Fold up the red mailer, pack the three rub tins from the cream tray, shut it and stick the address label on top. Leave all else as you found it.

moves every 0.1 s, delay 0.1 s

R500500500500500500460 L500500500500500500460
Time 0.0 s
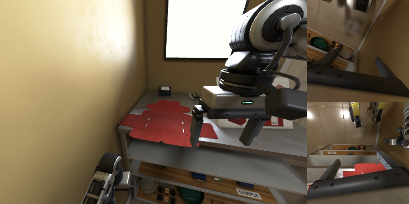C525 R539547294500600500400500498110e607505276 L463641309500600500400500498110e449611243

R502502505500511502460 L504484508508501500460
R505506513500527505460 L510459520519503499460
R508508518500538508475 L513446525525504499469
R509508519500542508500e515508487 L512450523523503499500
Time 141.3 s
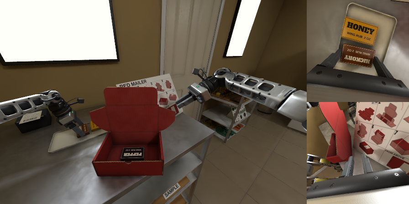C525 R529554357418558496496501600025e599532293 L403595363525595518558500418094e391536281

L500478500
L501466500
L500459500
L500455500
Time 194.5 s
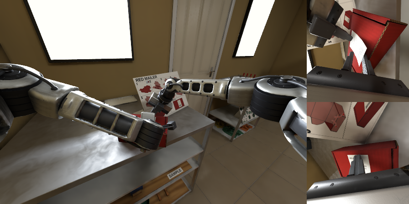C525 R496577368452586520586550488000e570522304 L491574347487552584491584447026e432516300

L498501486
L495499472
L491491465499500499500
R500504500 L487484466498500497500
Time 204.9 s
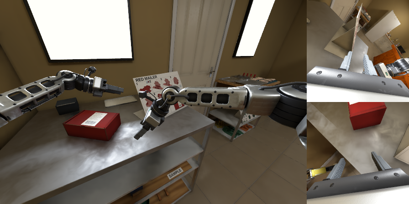C525 R488575339442581510516499599080e583525300 L462546377582537543557452433034e396539286

R548477484499500496500 L526532515
R548477484499499496500 L526529514500500500500
R548477483499499496500e533490472 L525524513
R548477483499500496500 L522518512
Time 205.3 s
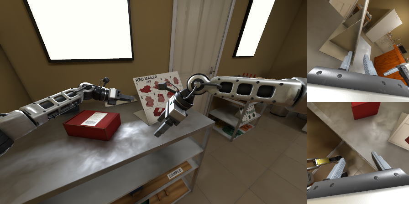C525 R510564331447584509516500599080e603520287 L474561384583537543556451433034e407546293

R545478484499500496500 L520514511
R529486490 L519510510
L518509510
R501499500 L517509510
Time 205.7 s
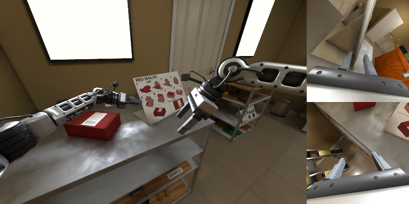C525 R525557326450586509516499599080e610519280 L482566388583537543556452433034e414548296

L517508509
L511504505
L504501502
hold
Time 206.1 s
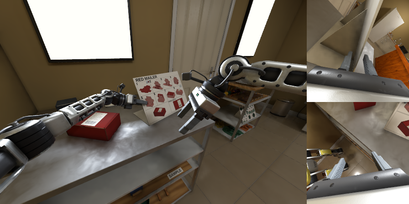C525 R525557325450586508516500599080e610519279 L489569391583537543556451433034e421549299

hold
hold
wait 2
L499500501
hold
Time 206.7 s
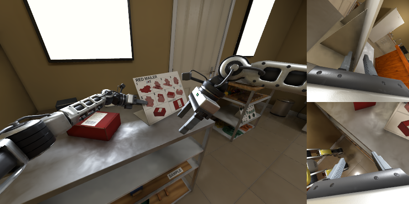C525 R525557325450586508516500599080e610519279 L489569392582537543556452433034e422549299

hold
hold
L500500500500500500494
hold
L500500500500500500494
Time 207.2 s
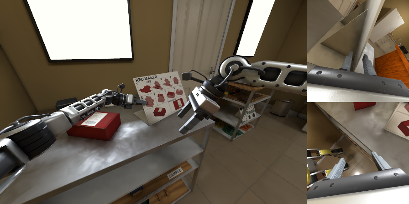C525 R525557325450586508516500599080e610519279 L489569392582537543556452433028e422549299

hold
L500500500500500500494
hold
L500500500500500500494
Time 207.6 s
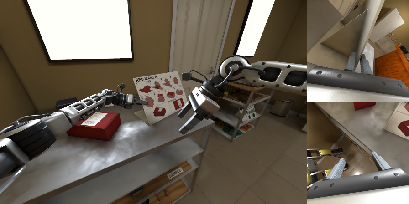C525 R525557325450586508516500599080e610519279 L489569392582537543556452433016e422549299

hold
L500500500500500500497
hold
L500500500500500500497
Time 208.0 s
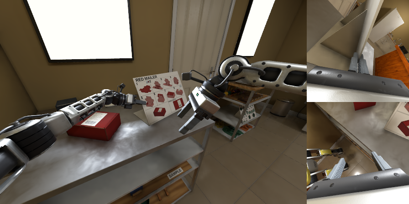C525 R525557325450586508516500599080e610519279 L489569392582537543556452433004e422549299

hold
L498501499
L496501497
L492501493501501501500
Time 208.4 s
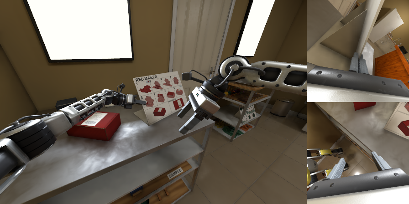C525 R525557325450586508516500599080e610519279 L488569392583537543556451433003e422549299

L487500489501502501504
L483500486e476498490
L481501484501502500500
L480500483
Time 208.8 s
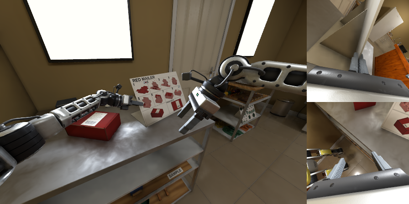C525 R525557325450586508516500599080e610519279 L483569387583537541555451433003e412549295

L480500482501502500500
L480500483501502501500
R500500500 L481500484501502501500
L484500486
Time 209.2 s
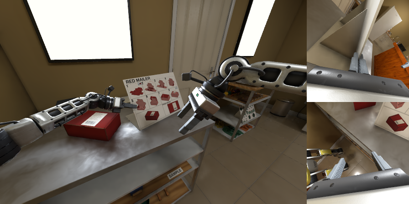C525 R525557325450586508516500599080e611519279 L474569380584537540554452431003e402550289

L487500488500502500500
L491499492
L495499496501501500500
hold
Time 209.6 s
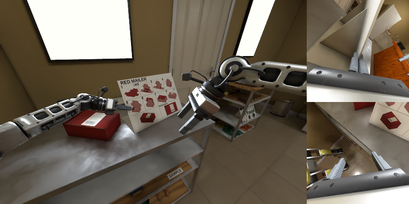C525 R525557326450586508516500599080e611519279 L469569375584538538553451431003e398550286

L499500500
hold
hold
L500499500501500500531
hold
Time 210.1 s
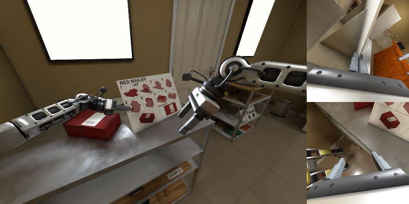C525 R525557326450586508516500599080e611519279 L469569375585537538553451431005e398550286

hold
hold
L495497497
L485491493
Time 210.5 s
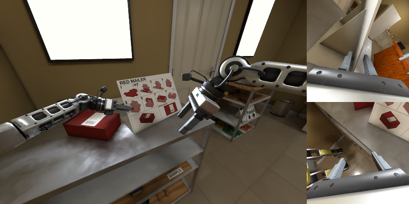C525 R525557326450586508516500599080e611519279 L469569375585537538553452430034e398550286

L477486490
L475484488
L483480485
L496473479
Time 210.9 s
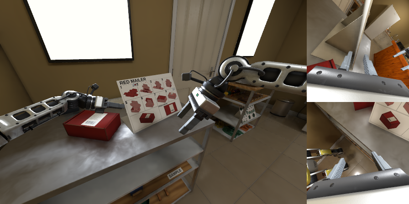C525 R525557326450586508516500599080e611519279 L460563371584537539553452430034e393548281

L510469475
L522467474
L530467474
L532467474
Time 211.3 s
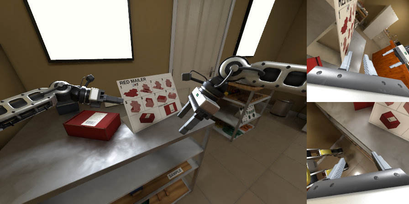C525 R525557326450586508516500599080e611519279 L465550360584537539553452430034e387542276

L532467473
L531467473e500478499
L524474479e502481501
L512487490e502489501
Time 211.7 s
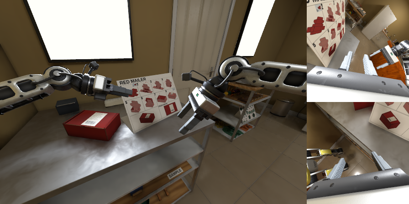C525 R525557326450586508516500599080e610519279 L479535348584537539553452430034e386532275

hold
hold
hold
hold
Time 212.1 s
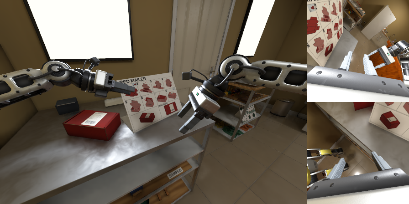C525 R525556326450586508516500599080e610519279 L480533348585537539553452430034e386531275

hold
hold
hold
hold
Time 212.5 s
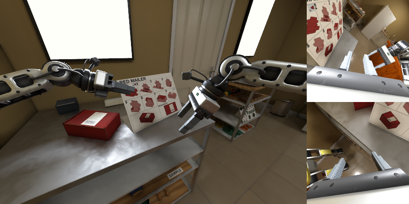C525 R525556326450586508516500599080e610519279 L480533348585537539553452430034e386531275

hold
hold
hold
hold
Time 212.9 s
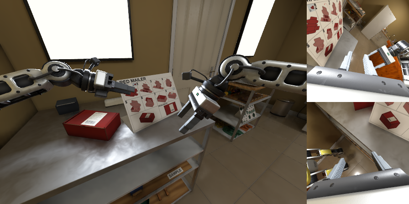C525 R525556326450586508516500599080e610519279 L480533348585537539553452430034e386531275

done
